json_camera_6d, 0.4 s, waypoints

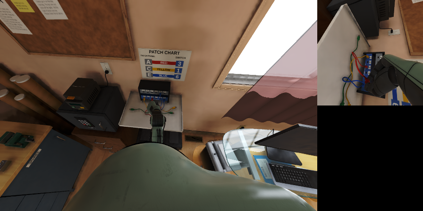R -1 26 836, 46 -1 89, -74 -56 38, 0, tips 19 43 149, 21 71 150, 8 54 75, -14 52 67. Head -15 54. Camera 826, 0 -59 -81
{"arm": {"position": [-0.001, 0.026, 0.836], "rotation": [-0.494, 0.827, 0.270, -0.737, -0.562, 0.375], "gripper": 0.000, "thumb": [0.019, 0.043, 0.149], "index": [0.021, 0.071, 0.150], "middle": [0.008, 0.054, 0.075], "ring": [-0.014, 0.052, 0.067]}, "head": [-0.266, 0.939]}

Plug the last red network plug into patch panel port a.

{"arm": {"position": [-0.102, -0.060, 0.855], "rotation": [-0.234, 0.955, 0.182, -0.958, -0.259, 0.125], "gripper": 0.000, "thumb": [0.022, 0.062, 0.142], "index": [0.024, 0.051, 0.143], "middle": [0.008, 0.054, 0.075], "ring": [-0.013, 0.051, 0.068]}, "head": [-0.265, 0.939]}
